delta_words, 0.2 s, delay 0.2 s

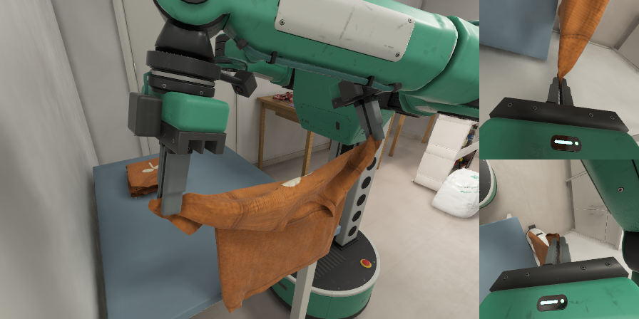R 260 156 427, 26 86 -44, 45 -51 -73, 4. L -79 160 219, -18 97 -17, 60 -3 -80, 4. Base. Camera 433, 0 44 90, 100 0 0

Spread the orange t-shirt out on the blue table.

R right 10 down 16 near 13 tipnear 4 tipright 3 close 3 L right 9 down 15 near 15 tipnear 2 ccw 1 tipright 1 close 2 B500500500
